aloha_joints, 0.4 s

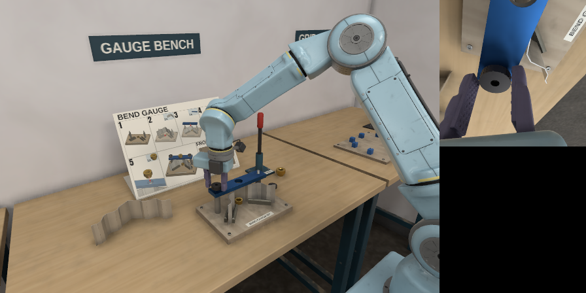R joints 2 32 37 102 -41 64 -92, 510 204 111, 0 -1 -100, -86 -51 0, 38. Torso joints 474. Camera -10 550 492, 77 -51 -39, -56 -83 -3
[0.033, 0.554, 0.652, 1.781, -0.717, 1.113, -1.613, 0.52, 0.474]

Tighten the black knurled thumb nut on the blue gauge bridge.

[0.088, 0.583, 0.724, 1.766, -0.779, 1.144, -1.969, 0.52, 0.474]
